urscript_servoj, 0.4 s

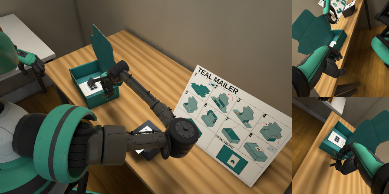R joints 61 66 -54 127 71 -64 14, 447 -146 128, -1 0 -100, 74 67 -1, 30, tips 16 26 123, 23 71 125, 6 72 126, -10 42 56, -22 42 51. L joints 73 70 -63 102 113 -72 -55, 466 237 137, 0 -2 -100, -14 99 -2, 37, tips 15 -21 124, 21 -73 125, 4 -73 125, -13 -73 122, -28 -75 109. Torso joints 231. Base. Camera -212 -456 848, 67 14 -73, 21 -98 0
servoj([1.0619, 1.1494, -0.9455, 2.2109, 1.2352, -1.1106, 0.2486]) # right
rq_move(176) # right
set_thumb([0.016, 0.026, 0.123]) # right
set_index([0.023, 0.071, 0.125]) # right
set_middle([0.006, 0.072, 0.126]) # right
set_ring([-0.010, 0.042, 0.056]) # right
set_little([-0.022, 0.042, 0.051]) # right
servoj([1.2784, 1.2195, -1.1082, 1.7885, 1.9784, -1.2506, -0.9647]) # left
rq_move(155) # left
set_thumb([0.015, -0.021, 0.124]) # left
set_index([0.021, -0.073, 0.125]) # left
set_middle([0.004, -0.073, 0.125]) # left
set_ring([-0.013, -0.073, 0.122]) # left
set_little([-0.028, -0.075, 0.109]) # left
set_torso([0.231])
set_base([0.000, 0.000, 0.0000])

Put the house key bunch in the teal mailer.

servoj([1.1625, 0.7901, -1.0238, 1.9786, 1.0997, -1.2241, 0.2894]) # right
rq_move(215) # right
set_thumb([0.018, 0.050, 0.116]) # right
set_index([0.022, 0.064, 0.123]) # right
set_middle([0.005, 0.054, 0.120]) # right
set_ring([-0.011, 0.042, 0.057]) # right
set_little([-0.021, 0.042, 0.051]) # right
servoj([1.2777, 1.2202, -1.1082, 1.7886, 1.9793, -1.2498, -0.9656]) # left
rq_move(156) # left
set_thumb([0.015, -0.020, 0.124]) # left
set_base([0.000, 0.000, 0.0001])
